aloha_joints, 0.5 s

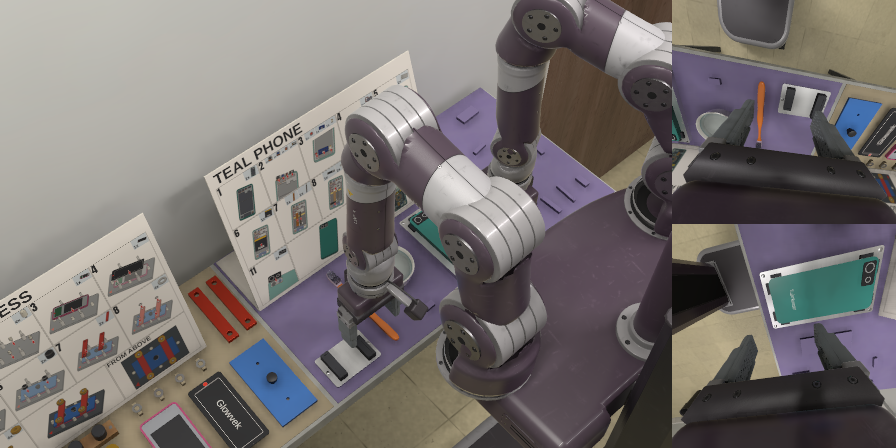R joints -24 26 33 125 -4 -4 118, 282 -90 95, 0 0 -100, 100 -1 0, 80. L joints 2 8 58 112 -6 1 4, 286 199 92, 1 0 -100, 1 100 0, 80. Torso joints 795. Base. Camera -296 679 1401, 48 -35 -81, -63 -77 -4
[0.042, 0.140, 1.017, 1.957, -0.112, 0.019, 0.063, 0.85, -0.414, 0.455, 0.573, 2.175, -0.064, -0.064, 2.059, 0.85, 0.795, 0.000, 0.000, 0.000]

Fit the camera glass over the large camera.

done
